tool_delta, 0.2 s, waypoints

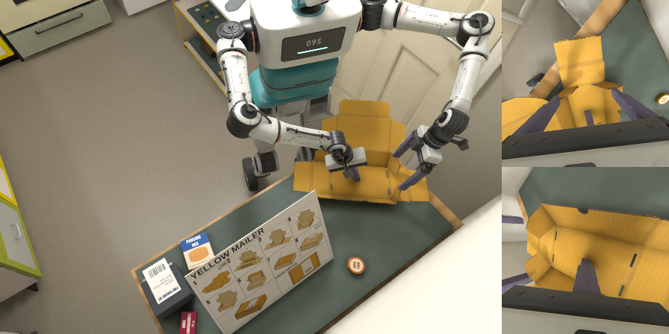R 355 1133 582, 46 89 -1, -89 46 2, 0. L 486 1062 571, -27 96 -8, -10 -11 -99, 128. Base. Camera 1961, -2 87 49, 100 3 0

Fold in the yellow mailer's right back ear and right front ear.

R502505511499500500500 L503520508500500500492 B500500500
